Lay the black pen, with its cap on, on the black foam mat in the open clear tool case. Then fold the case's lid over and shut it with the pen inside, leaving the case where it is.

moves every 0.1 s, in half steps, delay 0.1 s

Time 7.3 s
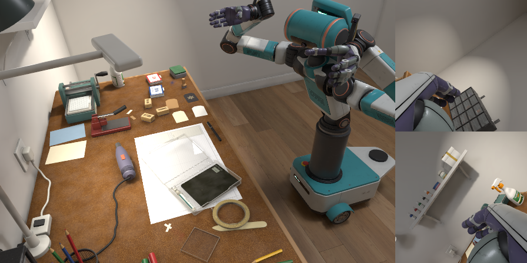C536 R519587562455493411411508545093t515490622i521603619m504605623r487605619l472601598e533643644 L573584434404491475475496597093t515510622i521397619m504395623r487394619l472399598e656637424

hold
Lm500501500
Li498500500m500515501r500508502l500502501
Li496500500m500539494r500536501l501519507
Li495500500m501558477r501558485l504543503
Lm502551466r503560464l509560482
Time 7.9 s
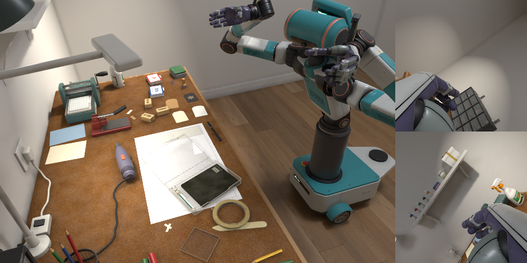C536 R519587562455493411411508545093t515490622i521603619m504605623r487605619l472601598e533643644 L573584434404491475475496597080t515510622i518397619m504434617r487430620l473419605e656637424

Lm502529471r504538462l509548467
Lr503516472l507526470
Lm501503493l503507484
Lr500502494
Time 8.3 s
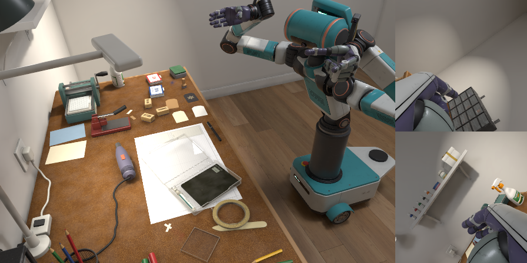C536 R519587562455493411411508545093t515490622i521603619m504605623r487605619l472601598e533643644 L573584434404491475475496597065t515510622i516397619m506463588r491468581l481467573e656637424

L486518499494508496500t500496500i499503501r500501497l501500498
L464546500486520491500t500492500i499506502
R500500498 L446564489483526487500t500490500i499509503r500500499
L439566479483528487500t500490499i500510502
